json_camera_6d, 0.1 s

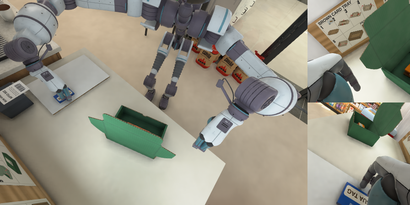R -470 -42 775, -16 49 85, 75 62 -22, 42, tips 20 14 148, 22 99 147, 9 54 93. L 180 145 586, -17 49 85, 60 -63 49, 19, tips 21 -31 153, 23 -85 155, 9 -54 93. Base. Camera 740, 16 -50 -85
{"right": {"position": [-0.470, -0.042, 0.775], "rotation": [0.641, -0.604, 0.474, 0.750, 0.625, -0.218], "gripper": 0.042, "thumb": [0.020, 0.014, 0.148], "index": [0.022, 0.099, 0.147], "middle": [0.009, 0.054, 0.093]}, "left": {"position": [0.180, 0.145, 0.586], "rotation": [-0.780, -0.597, 0.187, 0.601, -0.632, 0.489], "gripper": 0.019, "thumb": [0.021, -0.031, 0.153], "index": [0.023, -0.085, 0.155], "middle": [0.009, -0.054, 0.093]}, "base": [0.000, 0.000, 0.000]}

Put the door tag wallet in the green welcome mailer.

{"right": {"position": [-0.471, -0.039, 0.780], "rotation": [0.642, -0.605, 0.472, 0.749, 0.625, -0.219], "gripper": 0.034, "thumb": [0.023, 0.021, 0.139], "index": [0.023, 0.095, 0.140], "middle": [0.009, 0.054, 0.093]}, "left": {"position": [0.180, 0.145, 0.586], "rotation": [-0.780, -0.597, 0.187, 0.601, -0.633, 0.488], "gripper": 0.019, "thumb": [0.021, -0.031, 0.153], "index": [0.023, -0.085, 0.155], "middle": [0.009, -0.054, 0.092]}, "base": [0.000, 0.000, 0.000]}
